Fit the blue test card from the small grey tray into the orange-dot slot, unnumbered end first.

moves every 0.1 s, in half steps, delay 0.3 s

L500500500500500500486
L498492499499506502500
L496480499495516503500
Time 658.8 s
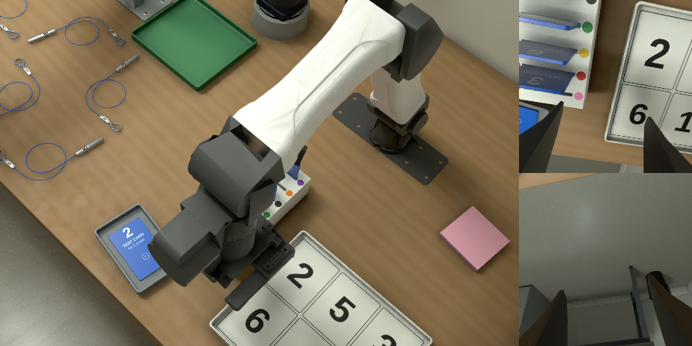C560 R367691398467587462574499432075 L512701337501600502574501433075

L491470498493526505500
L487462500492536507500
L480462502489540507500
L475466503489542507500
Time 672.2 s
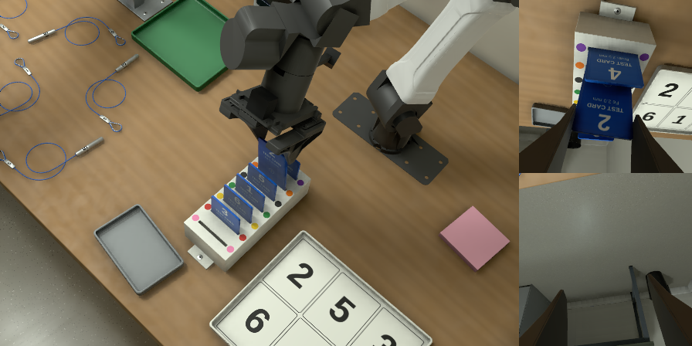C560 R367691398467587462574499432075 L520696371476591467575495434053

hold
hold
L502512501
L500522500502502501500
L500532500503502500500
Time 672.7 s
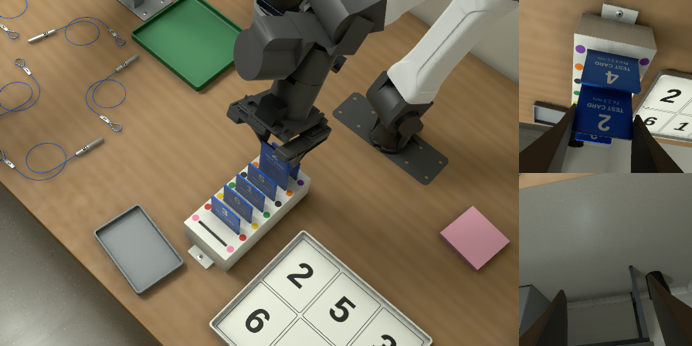C560 R367691398467587462574499432075 L521696370473591469575500434053

L502534501
L502534501
L502532501504502498500
L502528501
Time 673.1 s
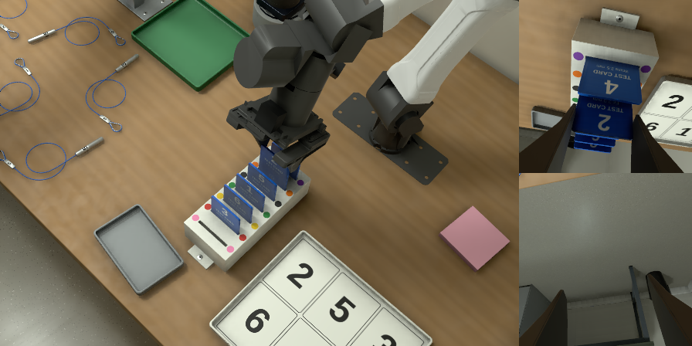C560 R367691398467587462574499432075 L521701370473591470575500434053

L502524501
L503518502501500498500
hold
hold
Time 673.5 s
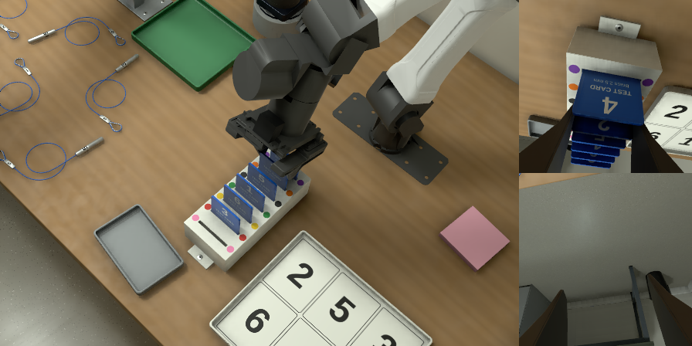C560 R367691398467587462574499432075 L520704370473592471575501433053

L502512501501500498515
L500504500
L500486500502500501500
L498462503499500504500
L495434503497500508500
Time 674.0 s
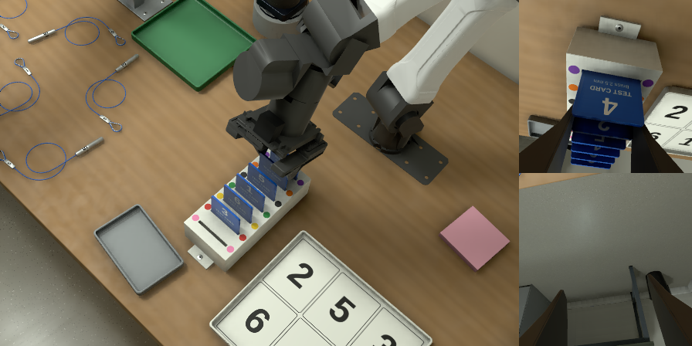C560 R367691398467587462574499432075 L520704370473592470575501433068

L495416503493500512500
L501412508492502514500
L510420513491500511500
L513434513493500509500
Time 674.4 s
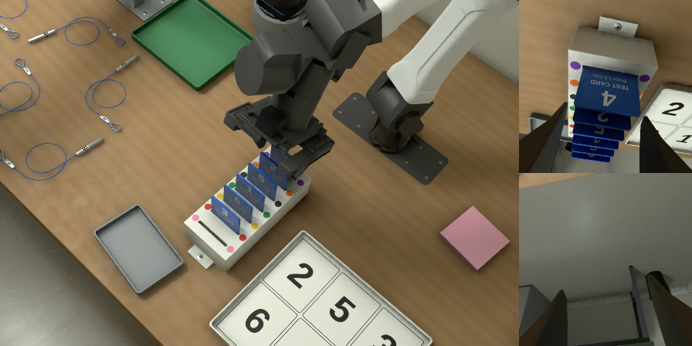C560 R367691398467587462574499432075 L521698371472591470575501433068

L511448512494500508500
L509466507
L505480504
L502488501499498502500
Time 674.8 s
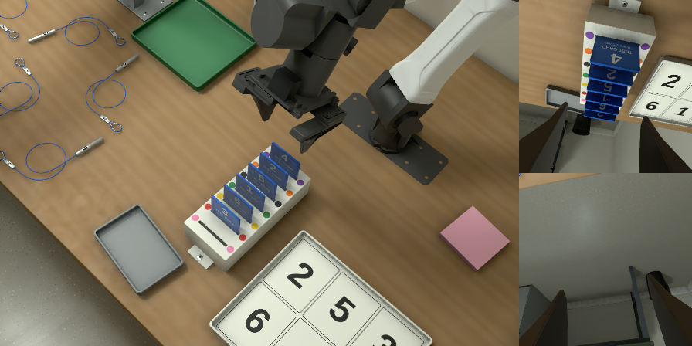C560 R367691398467587462574499432075 L522685373465588467574503432068

hold
hold
hold
hold
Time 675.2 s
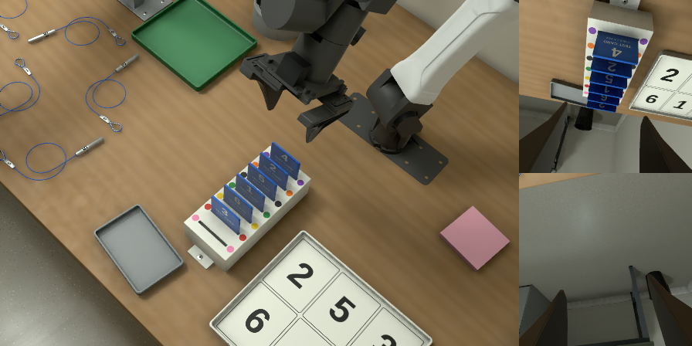C560 R367691398467587462574499432075 L523683374465587466574504433068

hold
hold
hold
hold
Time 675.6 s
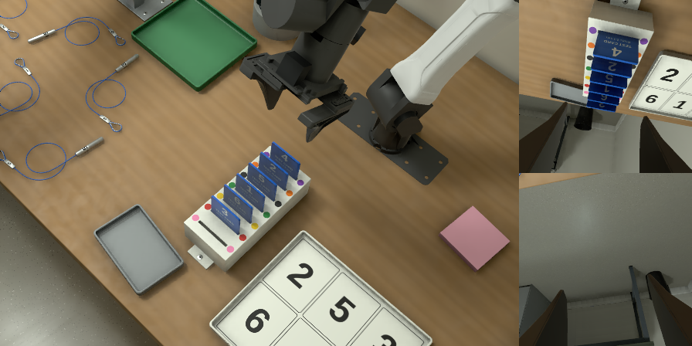C560 R367691398467587462574499432075 L523683374465587466574504433068

hold
hold
hold
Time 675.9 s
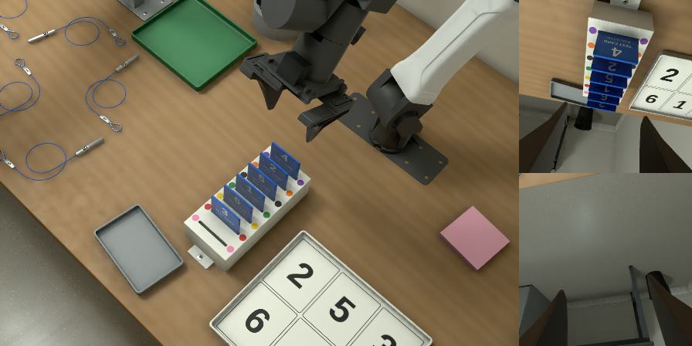C560 R367691398467587462574499432075 L523683374465587466574504433068

hold
hold
hold
hold
hold
hold
hold
hold
hold
hold
hold
hold
hold
hold
hold
hold
hold
hold
hold
hold
hold
hold
hold
hold
hold
hold
hold
hold
hold
hold
hold
hold
hold
hold
hold
hold
hold
hold
hold
hold
hold
hold
hold
hold
hold
hold
hold
hold
hold
hold
L501494498
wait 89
done
